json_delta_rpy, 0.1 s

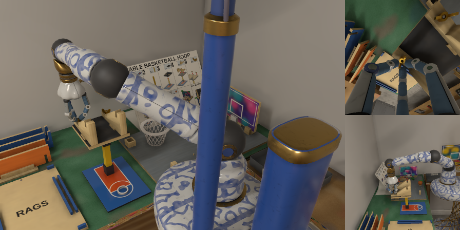R 556 263 1033, -1 -1 -100, -98 -22 1, 12, tips 0 -17 146, 13 7 146, -8 5 146. Base. Camera -461 493 1657, 72 -45 -53, -52 -85 1

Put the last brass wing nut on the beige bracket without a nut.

{"arm": {"position": {"x": 1.0, "y": 0.2, "z": 3.2}, "rotation": {"roll": 0.5, "pitch": -0.1, "yaw": 8.0}, "grip": 0.18, "thumb": {"thumb_x": 0.0, "thumb_y": 1.6, "thumb_z": 0.0}, "index": {"index_x": -0.6, "index_y": -0.9, "index_z": -0.4}, "middle": {"middle_x": -1.2, "middle_y": 1.0, "middle_z": 0.0}}}
